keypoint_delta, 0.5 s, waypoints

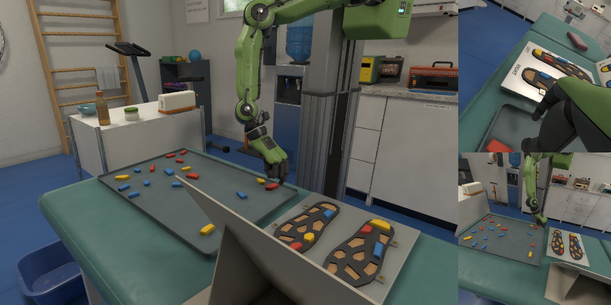R 138 387 776, 6 99 13, 63 6 -78, 18, tips 15 23 124, 15 70 126, 6 43 74, -10 40 66. Base. Camera 452, -1 36 93, 100 2 0

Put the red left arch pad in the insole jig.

R501499499503501496498500503t500500500i500500500r500500499 B500500451
